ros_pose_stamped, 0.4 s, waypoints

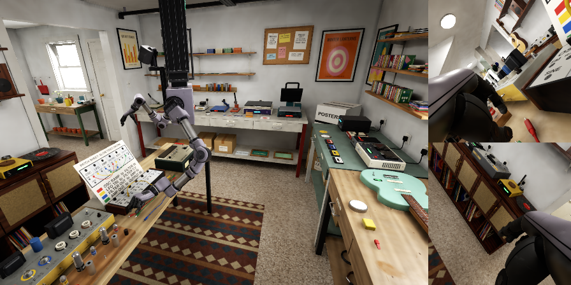R 459 -221 1172, 0 0 -100, 100 0 0, 96, tips 15 -12 123, 26 105 124, 5 106 125, -16 106 122, -40 102 103. L 301 515 867, 45 42 -79, -67 -42 -61, 9, tips 15 -29 125, 22 -64 125, 5 -44 74, -11 -40 66, -27 -38 59. Base. Camera -82 1519 1678, -9 -92 -38, -99 11 -3
right_pose: {position: {x: 0.4595, y: -0.2206, z: 1.1720}, orientation: {x: 0.707, y: 0.707, z: 0.002, w: 0.001}}
right_gripper: {position: 0.0960}
right_thumb: {thumb_x: 0.0150, thumb_y: -0.0120, thumb_z: 0.1231}
right_index: {index_x: 0.0259, index_y: 0.1054, index_z: 0.1244}
right_middle: {middle_x: 0.0050, middle_y: 0.1063, middle_z: 0.1253}
right_ring: {ring_x: -0.0161, ring_y: 0.1062, ring_z: 0.1217}
right_little: {little_x: -0.0397, little_y: 0.1020, little_z: 0.1032}
left_pose: {position: {x: 0.3007, y: 0.5152, z: 0.8668}, orientation: {x: -0.835, y: 0.442, z: -0.106, w: 0.309}}
left_gripper: {position: 0.0093}
left_thumb: {thumb_x: 0.0150, thumb_y: -0.0294, thumb_z: 0.1248}
left_index: {index_x: 0.0219, index_y: -0.0637, index_z: 0.1252}
left_middle: {middle_x: 0.0050, middle_y: -0.0438, middle_z: 0.0742}
left_ring: {ring_x: -0.0113, ring_y: -0.0403, ring_z: 0.0656}
left_little: {little_x: -0.0270, little_y: -0.0376, little_z: 0.0594}
base: {forward: 0.0000, left: 0.0000, turn_left: 0.000}

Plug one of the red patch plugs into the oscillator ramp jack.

right_pose: {position: {x: 0.4594, y: -0.2205, z: 1.1719}, orientation: {x: 0.707, y: 0.707, z: 0.002, w: 0.001}}
left_pose: {position: {x: 0.3025, y: 0.5130, z: 0.8668}, orientation: {x: -0.712, y: 0.604, z: -0.035, w: 0.356}}
left_gripper: {position: 0.0101}
left_thumb: {thumb_x: 0.0150, thumb_y: -0.0290, thumb_z: 0.1247}
left_middle: {middle_x: 0.0050, middle_y: -0.0438, middle_z: 0.0743}
left_ring: {ring_x: -0.0115, ring_y: -0.0402, ring_z: 0.0653}
left_little: {little_x: -0.0273, little_y: -0.0374, little_z: 0.0589}
base: {forward: -0.0001, left: 0.0000, turn_left: 0.000}
